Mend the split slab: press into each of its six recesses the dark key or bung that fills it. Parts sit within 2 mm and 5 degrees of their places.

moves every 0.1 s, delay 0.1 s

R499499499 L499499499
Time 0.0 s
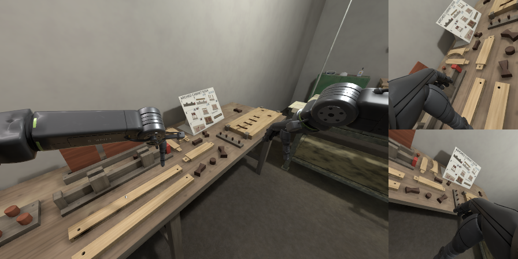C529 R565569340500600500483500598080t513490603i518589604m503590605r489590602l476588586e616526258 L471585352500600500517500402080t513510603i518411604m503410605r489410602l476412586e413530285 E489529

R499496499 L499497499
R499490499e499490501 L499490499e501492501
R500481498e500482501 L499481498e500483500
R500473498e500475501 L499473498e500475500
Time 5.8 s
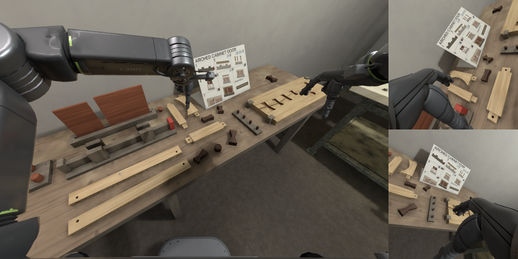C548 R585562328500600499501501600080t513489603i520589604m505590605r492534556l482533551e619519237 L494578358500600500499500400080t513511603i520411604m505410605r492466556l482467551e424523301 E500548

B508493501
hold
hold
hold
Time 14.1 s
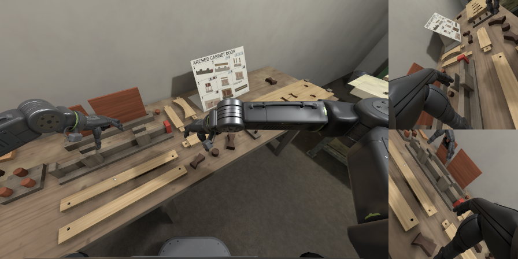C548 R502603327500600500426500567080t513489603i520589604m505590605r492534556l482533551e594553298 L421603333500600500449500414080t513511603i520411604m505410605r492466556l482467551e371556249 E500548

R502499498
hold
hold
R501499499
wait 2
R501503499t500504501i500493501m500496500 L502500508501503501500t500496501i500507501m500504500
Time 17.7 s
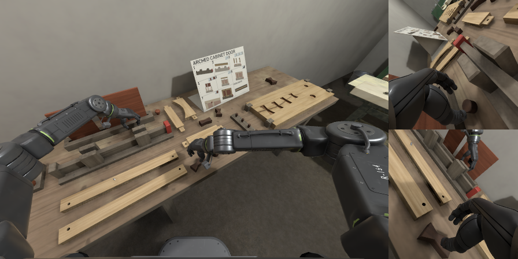C548 R502632327499600500425500566034t513516604i520562605m505563605r492534555l483533550e592569296 L421631374493599511417500444041t513488604i520434605m505434606r492466556l482467550e393573285 E500548

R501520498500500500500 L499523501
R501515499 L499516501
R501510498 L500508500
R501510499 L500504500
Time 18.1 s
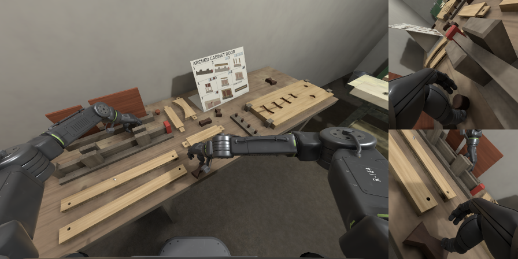C548 R502638327500600500424500566034t512516604i520562605m505563605r492534555l483533550e591573296 L420639375492599511417500444041t513488604i520434605m505434606r492466556l482467550e397577288 E500548

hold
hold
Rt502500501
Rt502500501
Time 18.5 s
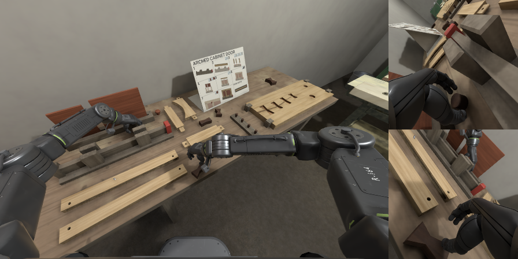C548 R502638328500600499424501566034t511516604i520562605m505563605r492534555l483533550e591573297 L420640376492599512417500444041t513488604i520434605m505434606r492466556l482467550e398578289 E500548

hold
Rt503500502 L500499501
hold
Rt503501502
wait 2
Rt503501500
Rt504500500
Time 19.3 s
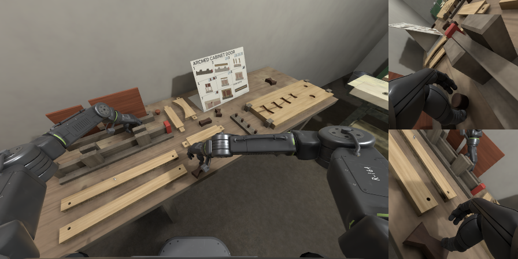C548 R502637328501600499424501566034t512516605i520562605m505563605r492534555l483533550e590573297 L420640376492599512417500444041t513488604i520434605m505434606r492466556l482467550e398578289 E500548

R502507499 L501495501
R502499499 L501486500
R502489499 L500476500
R501478498 L500468499
R501472497t499500500 L500465498
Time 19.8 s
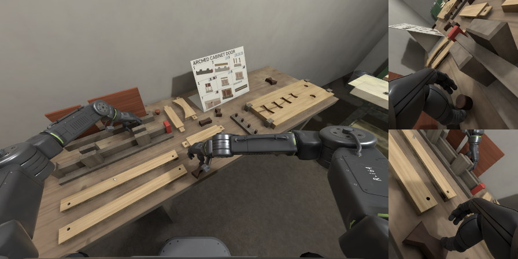C548 R503636327500600499425501566034t515516605i520562605m505563605r492534555l483533550e591572296 L420636376492599511417500444041t513488604i520434605m505434606r492466556l482467550e396576287 E500548

R501474498t498500499 L501470497
R501482499t497500499 L501479498
hold
Rt499500500
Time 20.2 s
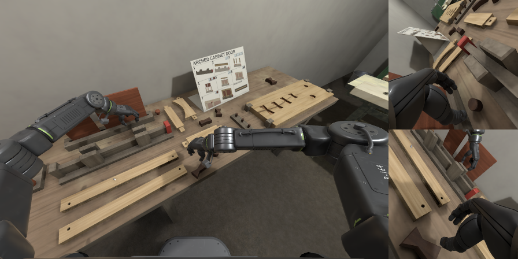C548 R503628327499600500425499566034t514516604i520562605m505563605r492534555l483533550e593568296 L420625375492599512417500444041t513488604i520434605m505434606r492466556l482467550e393572287 E500548

hold
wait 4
L501499498
hold
R500500499
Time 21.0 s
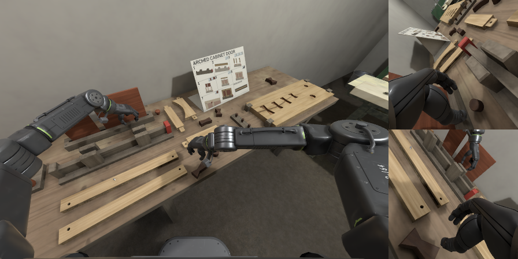C548 R503627327499600500425500566034t513516604i520562605m505563605r492534555l483533550e593568296 L420624375492599511417500444041t513488604i520434605m505434606r492466556l482467550e393571286 E500548

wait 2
R501500499
R502501495 L501503498
R503502487 L502509497
R505507479500501500500e505505496 L503517496e503505501
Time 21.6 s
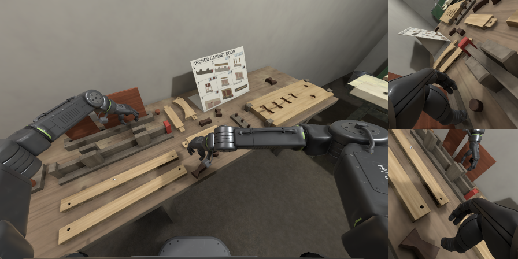C548 R503627326499600500425499566034t513516604i520562605m505563605r492534555l483533550e593568296 L420625375492599511417500444041t513488604i520434605m505434606r492466556l482467550e393571286 E500548

R506512473 L502523497500499500500
R506519476500501500500 L501526499
R504525483 L499526500
R502526491 L500522501
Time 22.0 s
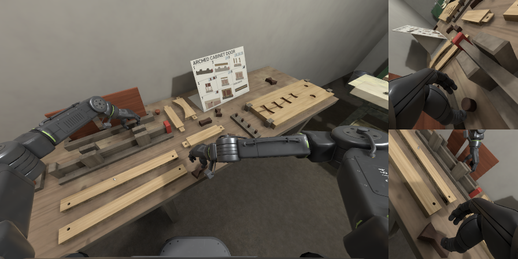C548 R504631319500600500425499566034t513516604i520562605m505563605r492534555l483533550e595571294 L421632375492599511418500443041t513488604i520434605m505434606r492466556l482467550e394574286 E500548

R501522496 L499517501
R501514498 L500511500
R501507498 L500505499
hold
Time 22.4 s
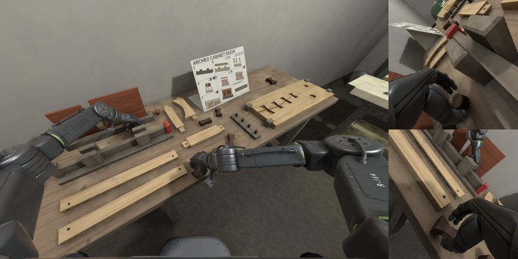C548 R505639316500600500425500567034t513516604i520562605m505563605r492534555l483533550e595576292 L420639375492599511418500443041t513488604i520434605m505434606r492466556l482467550e397577287 E500548

hold
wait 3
L501498500
hold
hold
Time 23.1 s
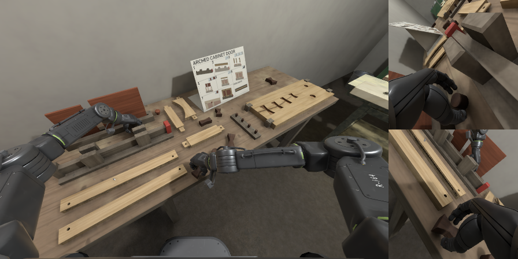C548 R505640316500600500425500567034t513516604i520562605m505563605r492534555l483533550e595577292 L420640375492599511418500443041t513488604i520434605m505434606r492466556l482467550e397578288 E500548

hold
R500500500t500503500i500497500m500498500 Lt500497500i500502500m500504499
Rt500505500i500495500m500495500 L500500498t500495500i500505500m500506499
Ri500495500
Rt500504500i500495500m500495500 Lt500496500i500504500m500505500
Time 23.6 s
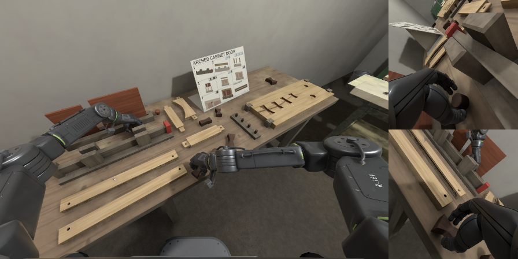C548 R505640317500600500425500567030t513518604i520560605m505561605r492534555l483533550e595577292 L420640375492599511418500443037t513486604i520436605m505437605r492466556l482467550e397578288 E500548

R501500499t500504500i500495500m500495500 L501499499t500496500i500504500m500504500
Rt500504500i500495500m500495500 Li500504500m500504500
Rt500504500i500494500m500495500 Lt500497500i500504500m500504500
Rt500504500i500494500m500495500 Lt500497500i500504500m500504500
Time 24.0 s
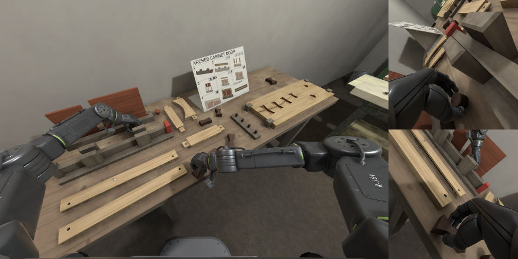C548 R505640317500600500425500567019t513523604i520554606m505555605r492534555l483533550e595577292 L420640375492599511418500443026t513481604i520441605m505442605r492466556l482467550e397578288 E500548

Rt500499500i500498500m500495500 Lt500496500i500504500m500504500
Rt500501500i500498500m500499500 Lt500501500i500504500m500499500
R500498499t500507499i499496499m500499499 L501497499t500498500i500501500m500501500
R500494499t501511497i499495498m500498498r500500498l500500498 L501494499t500493498i500502499m500503498r500500498l500500499
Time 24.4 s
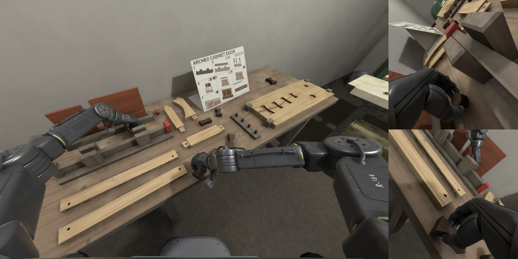C548 R505640317500600500425500567016t513522605i520551606m505551606r492534555l483533550e595577292 L420640375492599511418500443023t513480605i520444605m505445605r492466556l482467550e397578288 E500548

R500484499 L501483497t501491498m500504499l500500498
R501473499t501510497i499494498m500495498r500500497e501482505 L502470495r500500497
R503460501500496500500l500500498 L504455493t500494499l500500498
R507452505500491499500r500500498 L506446492i499503499r500500498l500500498e485475494
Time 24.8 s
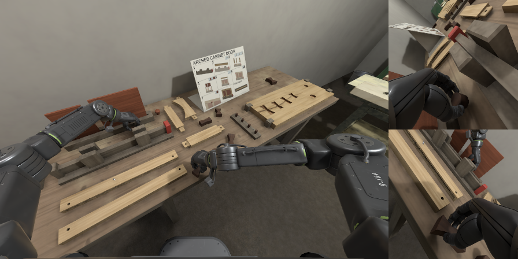C548 R505635316500600500425500567013t513525604i520551606m505552605r492534553l482533548e596574292 L421635375492599511418500443022t513479604i520444605m505445605r492466554l482467548e395575286 E500548

R516453513500486499500r500500498l500500498 L512442490500501499500r500500498e487474495
R526459521500483499500 L519444488499501499500t500493499i499504500m500504499r500500498l500499498
R535471530499482500500r499500498l500500498 L532454485498501498500t501492498r500500498
R540482535499482501500 L545467482498502498500m500505498r500500498l501499498
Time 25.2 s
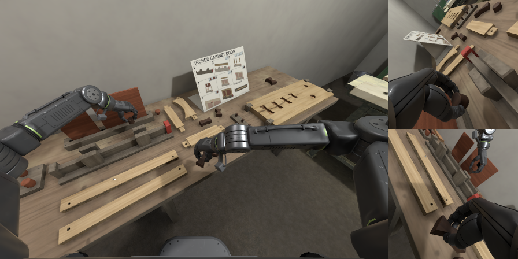C548 R510619321501600500416501555013t512525604i520551606m506551605r492533551l482533546e601559292 L424615372492599511417500444022t513479604i520444605m505445605r492467551l482466546e390566284 E500548

R543491539500482501500 L554482480498502498500r500499498l500499498
R544496539501481501500r500501499l500501499 L558492479497502498500i500504498
R544499538500481500500 L560497479497502498500e510498512
R543499537500481500500 L560499479497502498500
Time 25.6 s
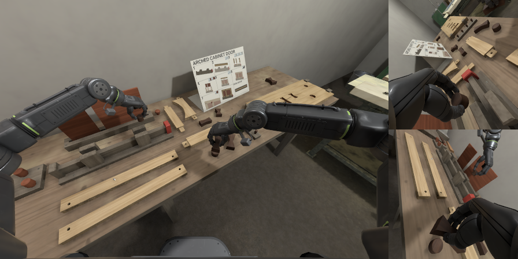C548 R525615335500600500406500534013t512525604i520551606m506551605r491533549l482534544e606554287 L442607365494599509416500445021t513479604i520445606m505446605r492466549l482465544e389564284 E500548

R541499536500481500500 L560500479498502498500t500491499m500504499r500499499
R537499532501483500500r500501499 L560500479498502498500
R530500525501486500500 L560502479498502498500
R522500518501490500500 L559504479497502498500
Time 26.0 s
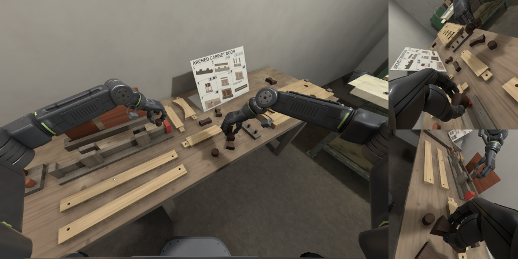C548 R540615348500600499401500512013t512525604i520551606m506551605r492534548l482534544e605558288 L464606357496600506415500447021t513479605i520445605m506445605r492465548l482465543e394564289 E500548

R513499510500494499500 L559508479497502498500e526505520
L558511479498502498500e530505521
L554513480498502498500
L550514481498502498500
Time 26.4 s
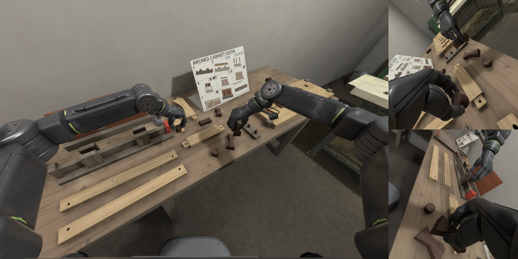C548 R546614353500600499400500502013t512525604i520551606m506551605r492535548l482534544e602560290 L486609350498600503414500449021t513479605i520445605m506445605r492465548l482465543e403565297 E500548

R499500499501500500500 L541512485
L530509489499501499500
L516505493
L506502496
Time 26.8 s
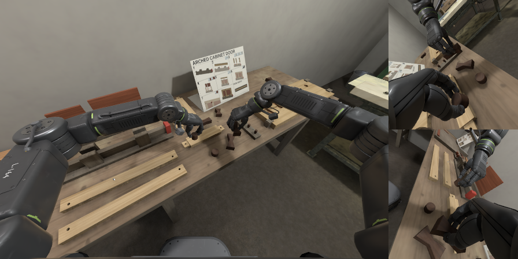C548 R546615353500600500400500502013t512525604i520551606m506551605r492535548l482534544e602560290 L501614344500600501413500451021t513479605i520445605m506445605r492465548l482465543e413569301 E500548

L501500498
hold
Rt502510498r500501499
hold
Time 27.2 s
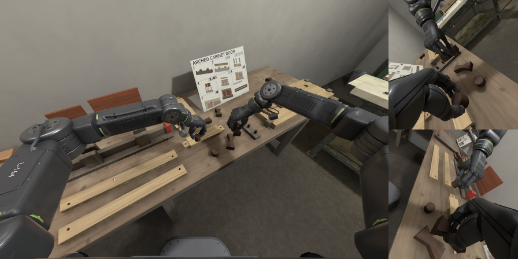C548 R546615353500600500400500502013t512525604i520551606m506551605r492535548l482534544e602560290 L503615343500600500413500451021t513479605i520445605m506445605r492465548l482465543e414570302 E500548

hold
R499498499 L498500499
hold
hold
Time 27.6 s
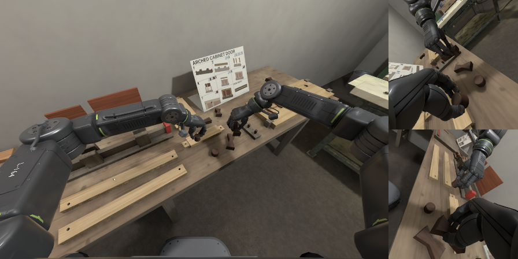C548 R546615353500600500400500502013t513525605i520551606m506551605r492536547l482534544e602560290 L503615343500600500413500451021t513479605i520445605m506445605r492465548l482465543e414570302 E500548

hold
hold
B501497502
B503491504
R500500499 B504484507
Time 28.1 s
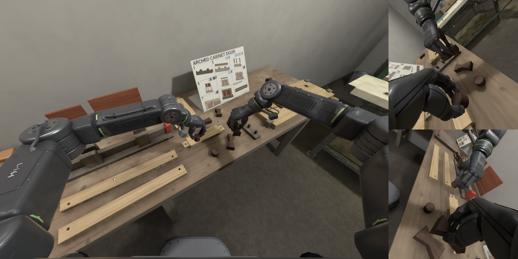C548 R546614353500600500400500502013t513525605i520551606m506551605r492536547l482534544e603560290 L503615343500600500413500451021t513479605i520445605m506445605r492465548l482465543e414570302 E500548

B506477511
B508471514
B510466516
B512461519
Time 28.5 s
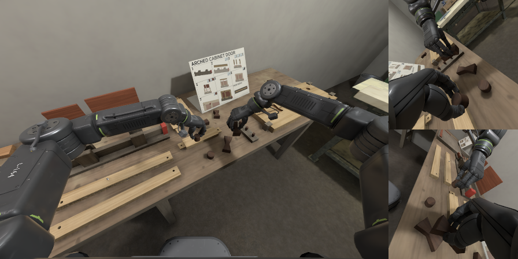C548 R546615353500600500400500502013t513525605i520551606m506551605r492536547l482534544e601560289 L503615344500600500413500451021t513479605i520445605m506445605r492465548l482465543e413570302 E500548

B514455522
B515450524
B516446525
B517443527
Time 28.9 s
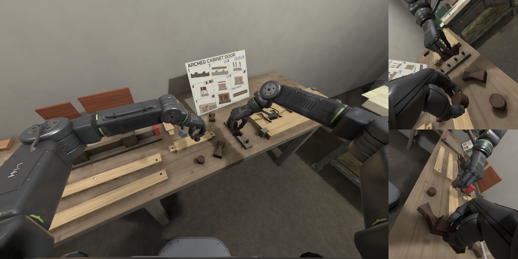C548 R546615353500600500400500502013t513525605i520551606m506551605r492536547l482534544e600560288 L503615343500600500413500451021t513479605i520445605m506445605r492465548l482465543e412570302 E500548

B518440529
B519437531
B520434532
B521433532
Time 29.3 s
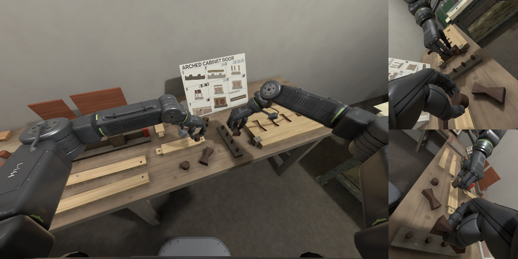C548 R546615353500600500400500502013t513525605i520551606m506551605r492536547l482534544e600560288 L503615344500600500413500451021t513479605i520445605m506445605r492465548l482465543e412570302 E500548

B521432532
B521432533
Lt501491498i499503500 B521432533
B521433532
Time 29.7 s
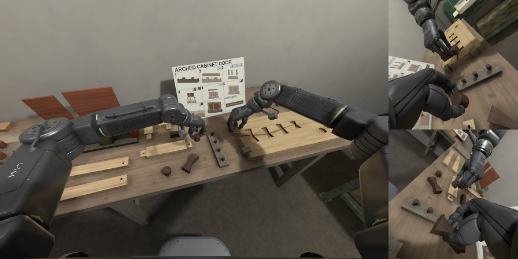C548 R546615353500600500400500502013t513525605i520551606m506551605r492536547l482534544e599560288 L503615343500600500413500451021t513479605i520445605m506445605r492465548l482465543e411570302 E500548

B520435531
B519437530
B518440529
B518443528
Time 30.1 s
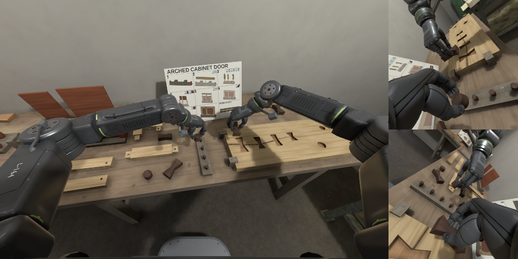C548 R546615353500600500400500502013t513525605i520551606m506551605r492536547l482534544e599560288 L503615343500600500413500451021t514479605i520444605m506445605r492465548l482465543e411570302 E500548

B516447526
B515451523
B513456521
B511461519
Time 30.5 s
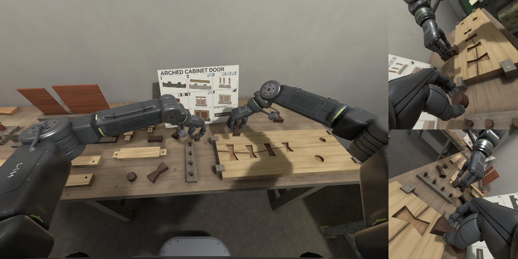C548 R546615353500600500400500502013t513525605i520551606m506551605r492536547l482534544e600560289 L503615343500600500413500451021t514479605i520444605m506445605r492465548l482465543e412570302 E500548

B510467516
B508473513
B506479510
B504485507
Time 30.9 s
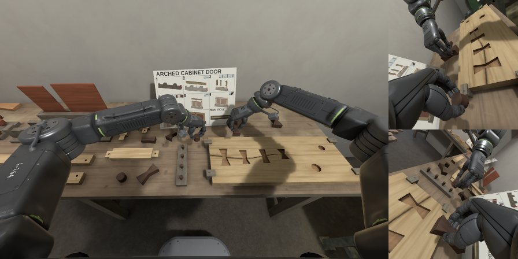C548 R545615353500600500400500502013t513525605i520551606m506551605r492536547l482534544e601560289 L503615343500600500413500451021t514479605i520444605m506445605r492465548l482465543e412570301 E500548

B502491504
hold
hold
hold
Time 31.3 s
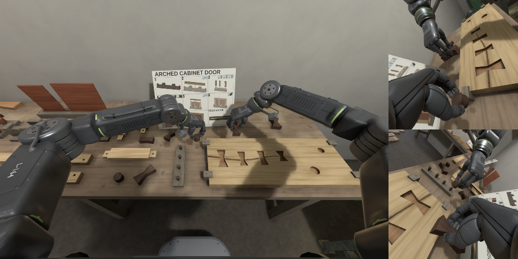C548 R545615353500600500400500502013t513525605i520551606m506551605r492536547l482534544e602560290 L503615343500600500413500451021t514479605i520444605m506445605r492465548l482465543e413570302 E500548

Rt500510497i500495498m499497499
hold
hold
hold
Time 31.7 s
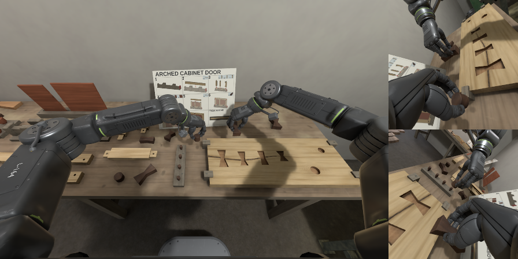C548 R546615353500600500400500502013t512525605i520551605m505551605r492536547l482534544e602560290 L503615343500600500413500451021t514479605i520444605m506445605r492465548l482465543e414570302 E500548

hold
R500498489 L506499500
R502498478500501500500 L513499501
R504498466500502500500 L512499500
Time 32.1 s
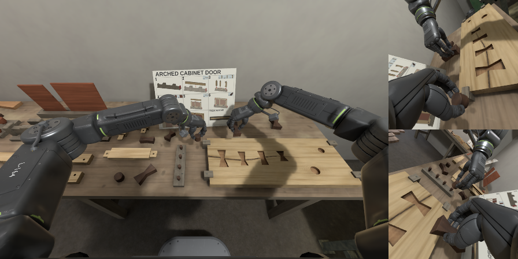C548 R546614351500600500400500502013t512525605i521551605m505552605r492536547l482534544e603560289 L504615343500600500413500451021t514479605i520444605m506445605r492465548l482465543e415570302 E500548

R506498458500503500500
R506500454500503500500
R505502455500503500500e523495471 L499499499
R504504461
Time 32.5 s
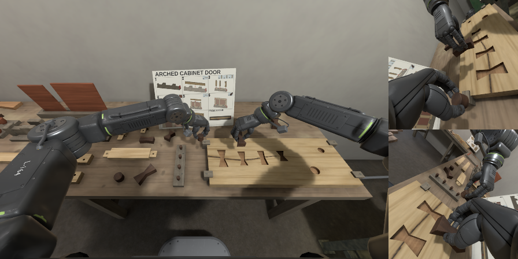C548 R548615337500600501400500506013t512525605i521551605m505552605r492536547l482534544e612559280 L507615344500600500413500451021t514479605i520444605m506445605r492465548l482465543e417570303 E500548

R503506470
R502509482499501500500
R500512492
R499512497
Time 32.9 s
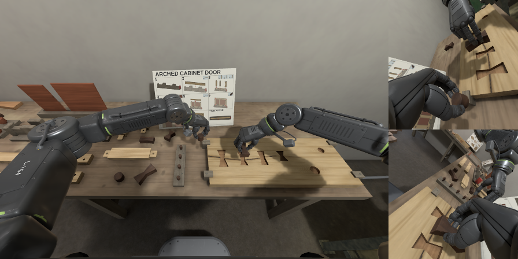C548 R549617327500600500400500508013t512525605i521551605m505552605r492536547l482534544e617558272 L507615344500600500413500451021t514479605i520444605m506445605r492465548l482465543e417570303 E500548

R499509499
R499504499t502510498m500496499
hold
hold
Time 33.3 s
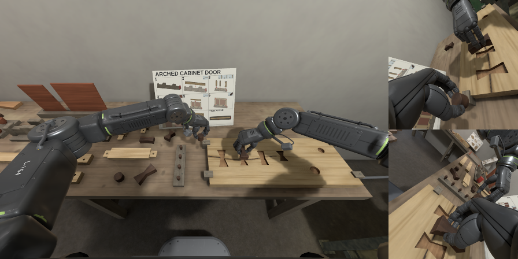C548 R549621327500600500400500508013t513525605i521551605m505552606r492536547l482534544e617559272 L507615344500600500413500451021t514479605i520444605m506445605r492465548l482465543e417570303 E500548

hold
R502504499501500500500
R506510499503499500500 Lt499492498
R508514498504499500500
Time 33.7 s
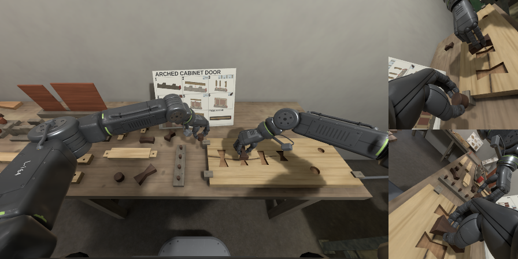C548 R550621327500600501400500508013t513525605i521551605m505551606r492536547l482534544e618560272 L507615344500600500413500451021t514479605i520444605m506445605r492465548l482465543e417570303 E500548

R509515498504499501500
R507515498503500501500
R506514499503500500500
R503511499
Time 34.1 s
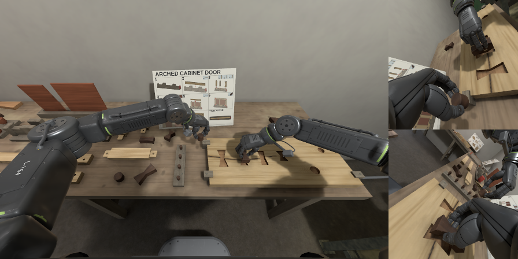C548 R553627327499600505400499507013t513525605i521551605m505551606r492536547l482534544e618562269 L507615344500600500413500451021t513479605i520444605m506445605r492465548l482465543e417570303 E500548

R501508499
R500506499
R499505499
R499505499
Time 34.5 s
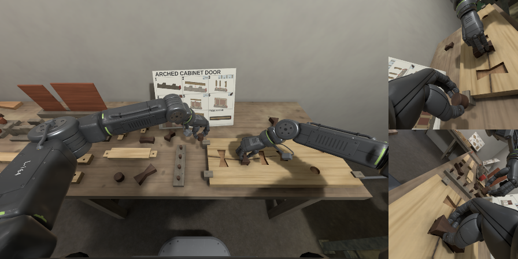C548 R553631327500600506400499507013t513525605i521551605m505551606r492536547l482534544e619563269 L507615344500600500413500451021t513479605i520444605m506445605r492465548l482465543e417570303 E500548

R499504499 Lt501491498
R499504499
R499503499
hold
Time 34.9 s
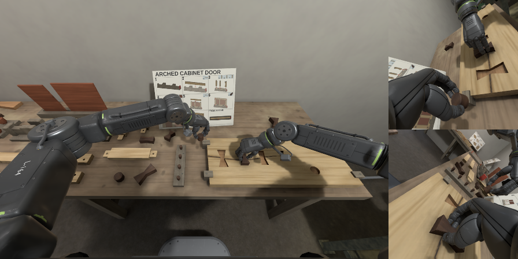C548 R553633327500600506400499507013t513525605i521551605m505552606r492536547l482534544e618564269 L507615344500600500413500451021t513479605i520444605m506445605r492465548l482465543e417570303 E500548

Rt502510497i499495499m500495498
hold
hold
R499501499
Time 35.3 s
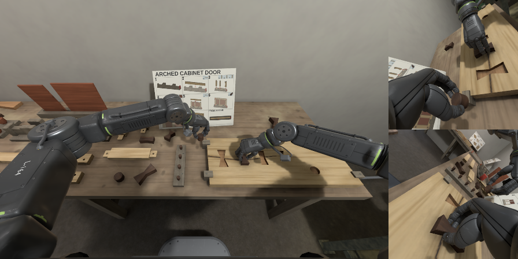C548 R553633327500600506400499507013t513525605i521551606m506551606r492536547l482534544e618564269 L507615344500600500413500451021t513479605i520444605m506445605r492465548l482465543e417570303 E500548

R499504499
R499506499
R499506499
hold
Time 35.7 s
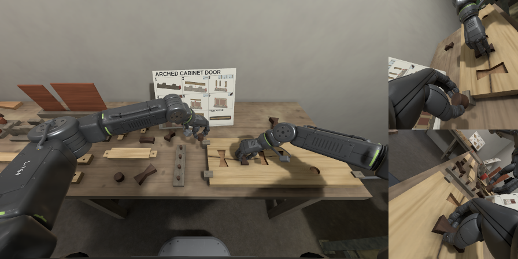C548 R553635327500600506400499507013t513525605i521551606m506551606r492536547l482534544e618565269 L507615344500600500413500451021t513479605i520444605m506445605r492465548l482465543e417570303 E500548

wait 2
Rt501508498i499496499m500497499
R500501499t500503500i500499500m500499500
R500500499t500499500i500501500m500501500
R500499499t500499500i500502500m500502500
R499497499t500498500i500502500m500502500
R499493499t500498500i500503500m500503500
